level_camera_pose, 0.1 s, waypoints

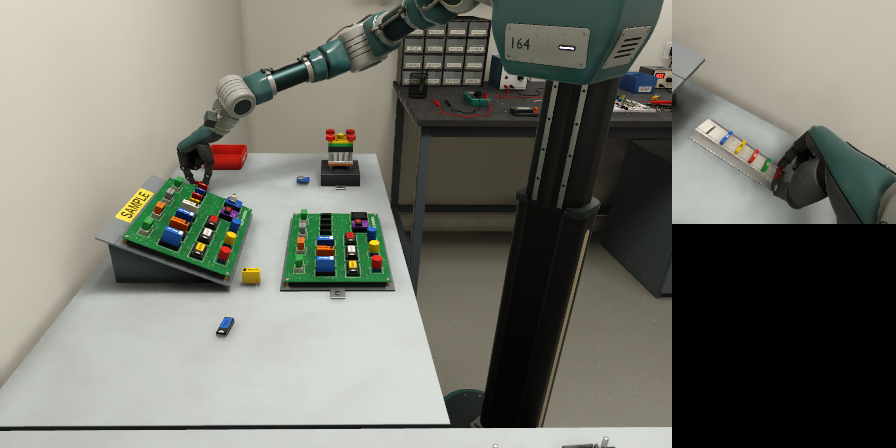R -321 425 1113, 0 100 0, -98 0 18, 8, tips 15 30 124, 15 61 127, 6 44 74, -10 40 66, -22 39 59. Base. Camera 456, 0 44 90, 100 -1 0
R420606528500600500402500518008t500500500i500500500m500500500r500500500l500500500 B500500500

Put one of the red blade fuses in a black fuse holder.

R420606528501600500402500518000t501506498i501493497m500500498r500500499l501500500
